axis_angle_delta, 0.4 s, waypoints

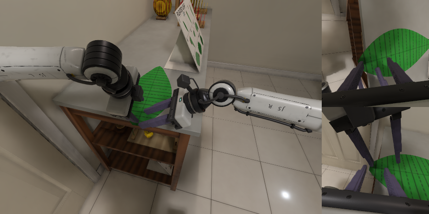R 451 119 27, 2 82 -57, 100 -2 0, 53. L 473 153 43, 43 -1 -90, 90 -2 43, 72. Base. Head 10 46. Camera 149 14 405, 69 12 -72, 17 -99 0

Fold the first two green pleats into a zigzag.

right position: 0.0 0.1 -0.9; rotation: 0.15 -0.47 -0.87 0.1
left position: 0.0 0.0 -1.1; rotation: 0.12 0.98 0.16 0.3
base: 0.0 0.0 0.0
